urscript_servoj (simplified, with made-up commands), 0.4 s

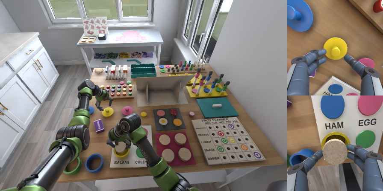R joints -36 13 103 -149 89 -46, 448 112 962, 0 1 -100, -3 -100 -1, 58, tips 0 -38 145, 12 36 146, -12 37 146. L joints 8 47 45 38 -76 109, 758 245 941, 1 -1 -100, 51 -86 1, 44, tips 0 31 145, 12 -30 146, -12 -30 146. Torso joints 683. Base. Camera 116 -2 1691, 70 -3 -71, -5 -100 0
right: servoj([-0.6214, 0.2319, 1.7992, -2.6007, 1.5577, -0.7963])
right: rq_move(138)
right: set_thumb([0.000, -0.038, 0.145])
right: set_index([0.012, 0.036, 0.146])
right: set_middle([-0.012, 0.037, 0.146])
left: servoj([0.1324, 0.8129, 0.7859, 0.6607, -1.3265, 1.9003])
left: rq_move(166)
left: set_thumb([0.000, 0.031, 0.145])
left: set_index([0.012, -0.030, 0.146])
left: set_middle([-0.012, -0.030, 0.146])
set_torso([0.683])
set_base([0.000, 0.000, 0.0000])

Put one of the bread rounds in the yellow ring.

right: servoj([-0.6159, 0.2099, 1.7530, -2.5969, 1.5013, -0.8356])
right: rq_move(169)
right: set_thumb([0.000, -0.034, 0.145])
right: set_index([0.012, 0.034, 0.146])
right: set_middle([-0.012, 0.034, 0.146])
left: set_index([0.012, -0.031, 0.146])
set_base([0.000, 0.000, 0.0001])
